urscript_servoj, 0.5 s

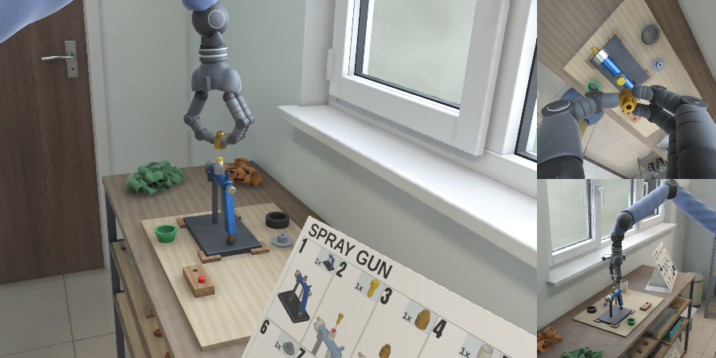R joints 124 18 -119 103 -70 24 -132, 754 -42 245, 5 -7 -100, 54 -84 9, 15, tips 0 -21 158, 15 16 160, -15 18 160. Torso joints 602. Camera 152 -1059 603, 55 76 -35, 82 -58 3
servoj([2.1720, 0.3167, -2.0762, 1.7993, -1.2237, 0.4233, -2.3032])
rq_move(229)
set_thumb([0.000, -0.021, 0.158])
set_index([0.015, 0.016, 0.160])
set_middle([-0.015, 0.018, 0.160])
set_torso([0.602])

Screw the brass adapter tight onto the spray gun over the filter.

servoj([2.1628, 0.2957, -2.0699, 1.7766, -1.2230, 0.4238, -2.3004])
rq_move(254)
set_thumb([0.000, -0.009, 0.152])
set_index([0.015, 0.005, 0.154])
set_middle([-0.015, 0.007, 0.154])
